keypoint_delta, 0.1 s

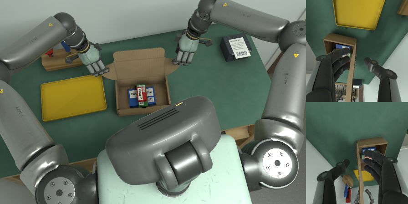R 109 956 644, -27 96 -1, 5 0 -100, 36, tips 0 -28 145, 23 26 147, 0 26 147, -23 26 147. L -220 973 609, 27 96 6, -25 1 97, 36, tips 0 27 144, 23 -26 147, 0 -26 147, -23 -26 147. Base. Camera 2004, 0 91 41, 100 0 0

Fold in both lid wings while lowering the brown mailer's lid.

R493524500501500504501500495t500500500i500500500m500500500r500500500 L505518500498500504501500495t500500500i500500500m500500500r500501500 B500500500
